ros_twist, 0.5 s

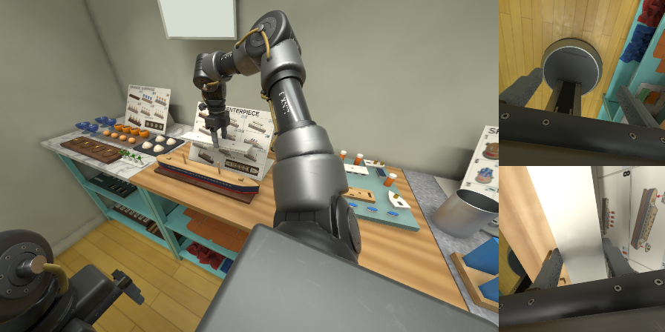R 491 -592 162, 0 0 -100, 6 -100 0, 58. L 317 -21 127, 0 0 -100, 0 -100 0, 110. Base. Head -63 35. Camera 90 -79 490, 37 -73 -58, -89 -45 0

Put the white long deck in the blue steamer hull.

right_twist: {linear: {x: 0.013, y: 0.057, z: -0.007}, angular: {x: 0.00, y: 0.00, z: 0.00}}
right_gripper: {position: 0.047}
left_twist: {linear: {x: 0.000, y: 0.000, z: 0.000}, angular: {x: 0.00, y: 0.00, z: 0.00}}
left_gripper: {position: 0.110}
cmd_vel: {linear: {x: 0.000, y: 0.000}, angular: {z: 0.000}}
head: {pan: 0.00, tilt: 0.00}
